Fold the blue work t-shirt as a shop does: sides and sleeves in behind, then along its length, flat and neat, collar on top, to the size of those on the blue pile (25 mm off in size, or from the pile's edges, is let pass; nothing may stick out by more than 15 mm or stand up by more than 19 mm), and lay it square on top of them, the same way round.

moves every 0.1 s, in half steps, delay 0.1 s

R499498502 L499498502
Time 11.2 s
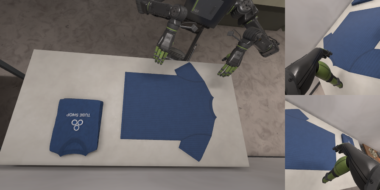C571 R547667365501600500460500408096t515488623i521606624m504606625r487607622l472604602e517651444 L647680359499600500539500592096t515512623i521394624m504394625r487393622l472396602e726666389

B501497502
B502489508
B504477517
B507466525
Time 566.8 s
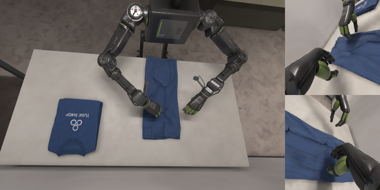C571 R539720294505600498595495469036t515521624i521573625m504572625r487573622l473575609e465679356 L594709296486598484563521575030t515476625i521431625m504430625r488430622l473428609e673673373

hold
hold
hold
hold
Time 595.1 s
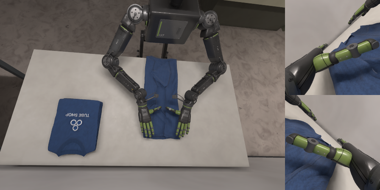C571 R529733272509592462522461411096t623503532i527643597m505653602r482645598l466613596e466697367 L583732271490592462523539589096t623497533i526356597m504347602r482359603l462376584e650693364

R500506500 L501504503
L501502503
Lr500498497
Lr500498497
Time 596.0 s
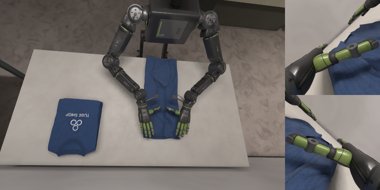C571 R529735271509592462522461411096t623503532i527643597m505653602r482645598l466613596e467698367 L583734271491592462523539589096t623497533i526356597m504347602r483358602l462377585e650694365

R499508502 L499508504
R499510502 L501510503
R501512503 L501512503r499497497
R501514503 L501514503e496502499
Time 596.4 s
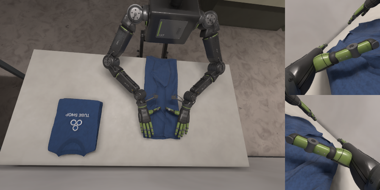C571 R528738271509592462522461411096t623503532i527643597m505653602r482645598l465613596e468699368 L583736271490592462523539589096t622497533i526356597m504347602r483359602l462377585e649696365

R499514502 L499514502e496502499
R499514502 L499514502r500498497e496506501
R499514502 L499514502r500498497e495508502
R499514502 L501514503e493506502
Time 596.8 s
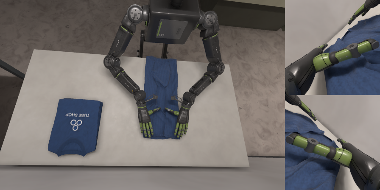C571 R529741272509592462522461411096t623503532i527643597m505653602r482645598l465613596e468701369 L583740271490592462523539589096t622497533i526356597m504347602r482357600l462377585e648697365

R499514502 L501514503r500498497e493506502
R502512501 L499514502e493506502
R502512501 L499512502
R499510502 L501510503r500498497
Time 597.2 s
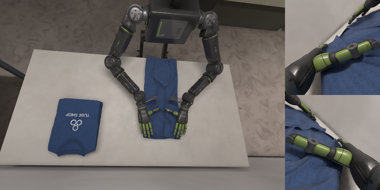C571 R529745271509592462522461411096t623503532i527643597m505653602r482645598l465613596e470702369 L583743271490592462523539589096t622497533i526356597m504347602r483358601l462377585e647698366

R499510502 L501510503
R499508502 L499508502
R501506503 L499506502r500497497
R499504502l499502498 L502504501
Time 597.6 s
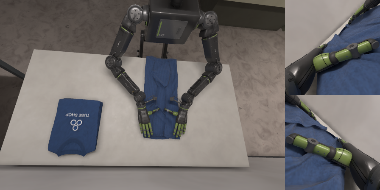C571 R529747271509592462522461411096t623503532i527643597m505653602r482645598l465613596e470703370 L583746271490592462523539589096t623497533i526356597m504346601r483359602l462377585e646699367

Rl498502498
Lr500498497
L499500502r500498497
Rl498502498
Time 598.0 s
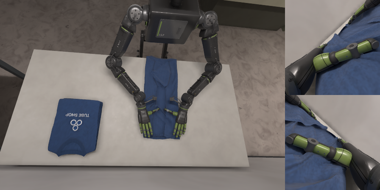C571 R529748272509592462522461411096t623503532i527643597m505653602r482645598l464614595e471703370 L583746271490592462523539589096t623497532i526356597m504346601r483356600l462377585e646699367

R499498496 L501500496r499498497
R499498491l498502498 L501500492
R500498487l498502498 L500500489
R501498485l498502498 L500498487r500498497
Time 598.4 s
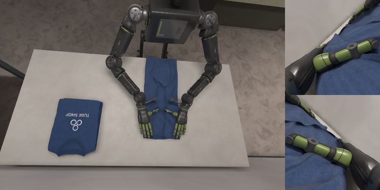C571 R528748270509592462522461411096t623503532i527643597m505653602r482645598l463615594e471703369 L583746270490592462523539589096t623497532i526356597m504346601r482357601l462377585e645699366

R501498485l498502498 L500498487
R500496489 L501498492
R499496496l501502498 L501498496
Rl502503498
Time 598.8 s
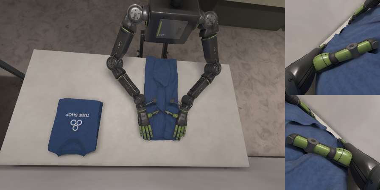C571 R528748267509592462522461410096t623503532i527643597m505653602r482645598l461617592e473702367 L583746267490592462523539589096t623497532i527356597m504346601r483358601l462377585e644698365

hold
Rl501502498
Rl500502498
Rl500502498
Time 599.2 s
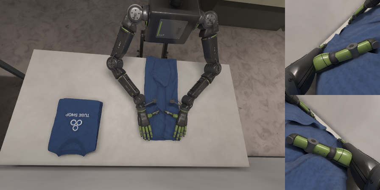C571 R528748267509592462522461411096t623503532i527643597m505653602r482645598l463621588e473702367 L583746267490592462523539589096t623497532i527356597m504346601r483358601l462377585e644698365

Rl500502498
Rl499502498
Rl499502498
Rl499502498
Rl499502498
Rl499502498
R499498497 L501500498
R500498494 L499500496
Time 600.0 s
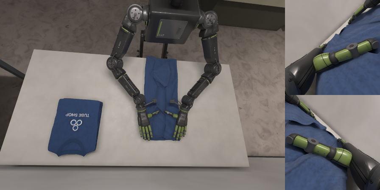C571 R528748267509592462522461410096t623503532i527643597m505653602r482645598l461624584e473702367 L583746267490592462523539589096t623497532i527356597m504346601r483358601l462377585e644698364

R501498492l500501498 L500498494
R500498489 L501498492
R499498491 L501500492
R500498494 L500500494
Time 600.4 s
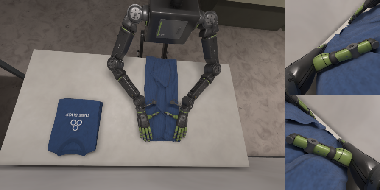C571 R528748264509592462522461411096t623503532i527643597m505653602r482645598l462623586e474701365 L584746265490592462523539589096t623497532i526356597m504346601r483358601l462377585e643698363

Rl500502498
R500496500
hold
hold
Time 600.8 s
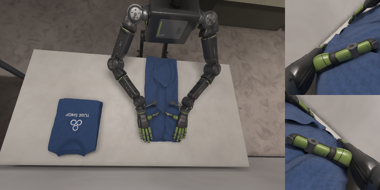C571 R528748264509592462522461411096t623503532i527643597m505653602r482645598l462625583e474700365 L584746265490592462523539589096t623497532i526356597m504346601r483358601l462377585e643698363

Rl500500501 L500498500
R501488503 L500488500
R501478503l499500500 L499478502
R499472502l499502498e488484492 L501472503
R499470504 L501470504r500498497
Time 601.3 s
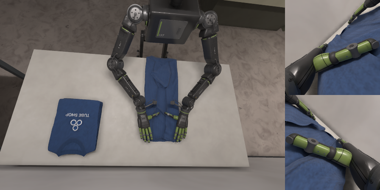C571 R528745264509592462522461410096t623503532i527643597m505653602r482645598l461624585e473699364 L584744265491592462523539589096t623497532i526356597m504347602r483358601l462377585e644696363

R500476506 L500474506
R500484511 L499482508
R502490524 L498490523r499497497
R502494543 L499494540e522504516
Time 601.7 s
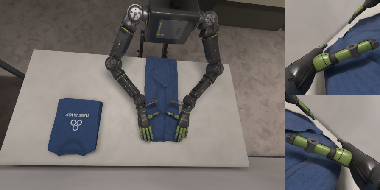C571 R528741265509592462522461411096t623503532i527643597m505653602r482645598l461624584e470698365 L584739266491592462523539589096t623497532i526356597m504347602r483359602l462377585e646695363

R503496563 L498496559e529508525
R504496572 L499496570r500498497e531512532
R505498570 L499496568r500498497e527514533
R504500561 L499498557e520512526
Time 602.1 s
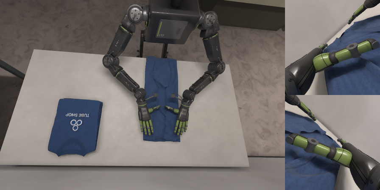C571 R529740279509592462522461411096t623503532i527643597m505653602r482645598l461624584e464702373 L583739279490592462522539589096t623497532i526356597m504347602r482357600l462377585e653698370

R503504539 L497504537500500500500r500498497e511508517
R502510520 L498510518
R502520507 L499522508
R501530504 L501532504r500498497
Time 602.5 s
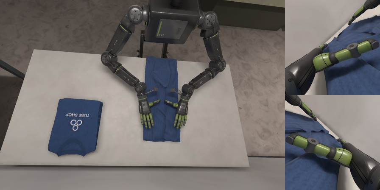C571 R530742286509592462522461411096t623503532i527643597m505653602r482645598l461624584e463704377 L583741286490592462522539589096t623497532i526356597m504347602r483358601l462377585e655700373

R501528504 L501526504
R499518504 L501518504
hold
R496500501 L503504503
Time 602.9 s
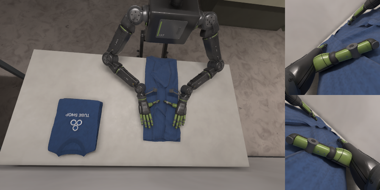C571 R529748287509592462522461411096t622503532i527643597m505653602r482645598l461624584e464706378 L583746286490592462522539589096t623497532i526356596m504347602r483358601l462377585e654702375

R496498501 L504502501
R496498501 L504500501r500498497
R497498501 L504500501
hold
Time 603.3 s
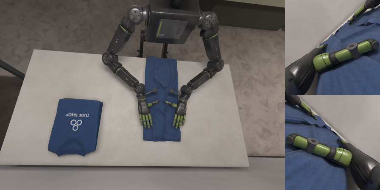C571 R529748286509592462522461411096t622503532i527643597m505653602r482645598l461624584e463706379 L584746286490592462522540589096t623497532i527356596m504346602r483357601l462377585e654702375

hold
hold
R499488502 L501490503
R499478502 L501480503
R501472503 L499472502
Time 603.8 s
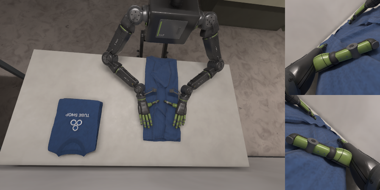C571 R528746286509592462522461411096t622503532i527643597m505653602r482645598l461624584e463705378 L584745286490592462522539589096t623497532i527356596m504347602r483358601l462377585e655701375

R501472504 L499470502r499498497
R500476506 L501474504
R501484509 L499482508
R502490524 L498488523r500497497
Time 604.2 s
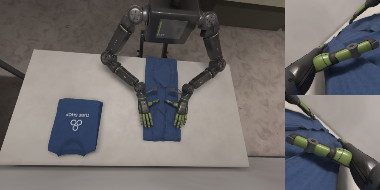C571 R529741287509592462522461411096t622503532i527643597m505653602r482645598l461624584e461704378 L584740287490592462522539589096t623497532i526356597m504347602r483359602l462377585e656700374

R502494541e485502518 L498494542e514500515
R505496559e482504528 L496496558e519504524
R507498570e482508534 L495496568r500498497e519508530
R508498568 L495496568r500498497e517510531
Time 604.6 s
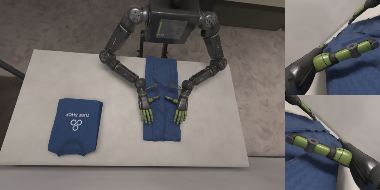C571 R530741297509592462522461411096t622503532i527643597m505653602r482645598l461624584e458705384 L583739297490592462522539589096t622497532i526356597m504347602r483356599l462377585e660701380

R505498559 L496498558e514508526
R504504537 L497504537r499498497e507506517
R502510518 L498512518e501504509
R502522507 L499522508
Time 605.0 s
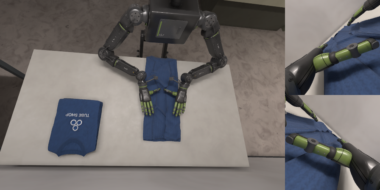C571 R531741308509592462522461411096t622503532i527643597m505653602r482645598l461624584e456706389 L583740307490592462522539589096t622497532i526356597m504347602r483357601l462377585e662702384

R501530504 L500530506r500498497
R501526504 L501526504
R499518504 L501518504
R495508502 L501508503r500498497
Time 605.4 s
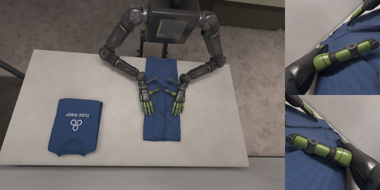C571 R531747309509592462522461411096t622503532i527643597m505653602r482645598l461624584e457708391 L583745308490592462522539589096t622497532i526356597m504347602r483358601l462377585e661704386

R493502502 L503504503
R493498502 L506500502r500498497
R493498502 L506500502
R496498501
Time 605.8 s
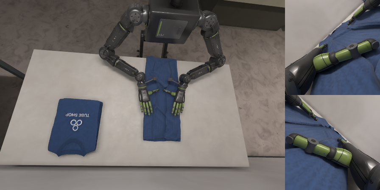C571 R529748309509592462522461411096t623503532i527643597m505654602r482645598l461624584e456708391 L583746308490592462522540589096t622497532i526356597m505347602r483357600l462377585e661704386

L502500501r499498497
hold
hold
R499488502 L502488501r499498497
R499478502 L501478503
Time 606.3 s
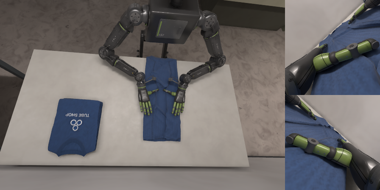C571 R529748309509592462522461411096t623503532i527643597m505653602r482645598l461624584e456708391 L584746308490592462522539589096t622497533i526356597m505347602r483356600l462377585e662704386

R499472502 L499472502
R501472504 L497470503r500498497
R500476506 L498476506
R500484511 L499482510
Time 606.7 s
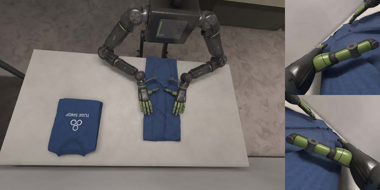C571 R529742309509592462522461411096t623503532i527643597m505653602r482645598l461624584e455706390 L584741309490592462522539589096t622497533i526356597m505347602r483357601l462377585e663702385

R500490525 L500490525r499498497
R500494542 L499494544
R500496559e483500530 L498496559e515502524
R501498570e481498536 L499498570r500497497e514502526
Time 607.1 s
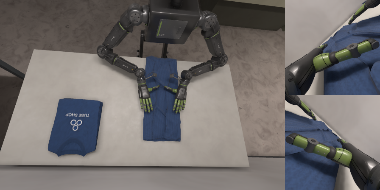C571 R529741316509592462522461411096t623503532i527643597m505653602r482645598l461624584e452706395 L584739316490592462522539589096t622497533i526356597m505347602r482358601l462377585e665702389

R501498568e485500537 L497498569
R501498558e489500532 L499498557
R501500539 L499500538r500498497
R502504520 L500504519r500498497
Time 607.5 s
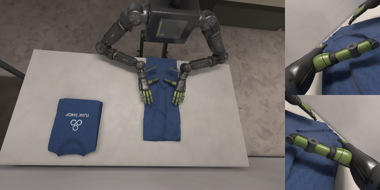C571 R529740329509592462522461411096t623503532i527643597m505653602r482645598l461624584e450706402 L583739329490592462522539589096t622497533i526356597m505347602r482356599l462377585e667703395

R499512508 L499510508
R501518504 L499516504r500498497
R501520503 L499520502
R499522502 L501522503
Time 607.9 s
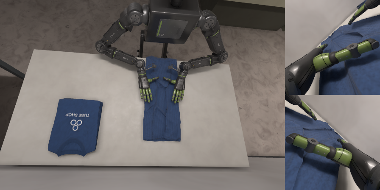C571 R529743331509592462523461411096t623503532i527643597m505653602r482645598l461624584e450707404 L583742331490592462522539589096t622497533i526356597m505347602r483357600l462377585e667704397

R499520502 L501522503r500498497
R499516502 L499516502
R500510500 L499510502
hold
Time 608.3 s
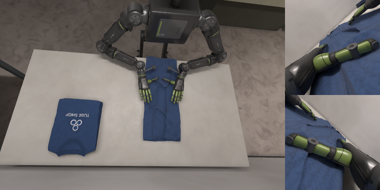C571 R529748331509592462523461411096t623503532i527643597m505654602r482645598l461624584e451708405 L583746331490592462522539589096t622497532i526356597m505347602r483357601l462377585e666705398

hold
L500500500
hold
hold
Lr499498497
R501500498
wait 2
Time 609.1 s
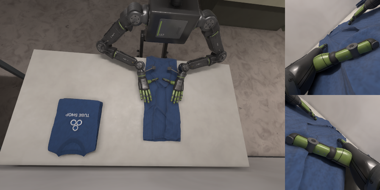C571 R529748331509592462523461411096t623503532i527643597m505654601r482645598l461624584e451708405 L583746331490592462522539589096t622497532i526356597m504347602r483357600l462377585e666705398

hold
R500498506 L500500506
R500498513 L500500511
R500498517 L500500517
R500500519 L500498519
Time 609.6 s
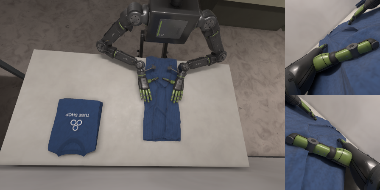C571 R529748333509592462523461411096t623503532i527643597m505654601r482645598l461624584e450708406 L583746333490592462522539589096t622497532i526356597m504347602r483357600l462377585e666706399

R500500519 L500498519
R500498519 L500500519
R500498517 L500500517
R500500513 L502500513
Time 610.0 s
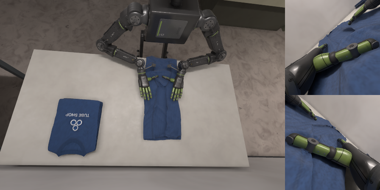C571 R529748337509592462523461411096t623503532i527643597m505654601r482645598l461624584e450708409 L583746337490592462522539589096t622497532i526356597m504347602r482357600l462377585e667706402

R500500506 L499500508
hold
hold
hold
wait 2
